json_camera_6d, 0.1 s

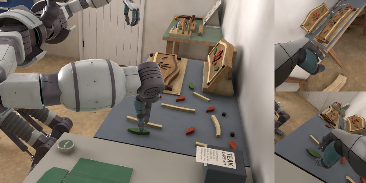R 19 111 1027, -6 90 44, 16 -43 89, 37, tips 21 30 153, 33 87 155, 9 87 154. L -46 -478 1961, -6 90 44, -79 -31 53, 19, tips 21 -38 154, 34 -77 155, 9 -77 155. Camera 609, 6 -90 -44
{"right": {"position": [0.019, 0.111, 1.027], "rotation": [-0.985, -0.123, 0.119, 0.161, -0.428, 0.890], "gripper": 0.037, "thumb": [0.021, 0.030, 0.153], "index": [0.033, 0.087, 0.155], "middle": [0.009, 0.087, 0.154]}, "left": {"position": [-0.046, -0.478, 1.961], "rotation": [-0.611, 0.315, -0.727, -0.790, -0.308, 0.531], "gripper": 0.019, "thumb": [0.021, -0.038, 0.154], "index": [0.034, -0.077, 0.155], "middle": [0.009, -0.077, 0.155]}}

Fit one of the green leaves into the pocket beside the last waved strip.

{"right": {"position": [0.011, 0.115, 1.040], "rotation": [-0.985, -0.119, 0.126, 0.165, -0.427, 0.889], "gripper": 0.037, "thumb": [0.021, 0.030, 0.153], "index": [0.033, 0.086, 0.155], "middle": [0.009, 0.086, 0.154]}, "left": {"position": [-0.046, -0.478, 1.961], "rotation": [-0.612, 0.315, -0.726, -0.789, -0.309, 0.531], "gripper": 0.019, "thumb": [0.021, -0.038, 0.154], "index": [0.034, -0.077, 0.155], "middle": [0.009, -0.077, 0.155]}}
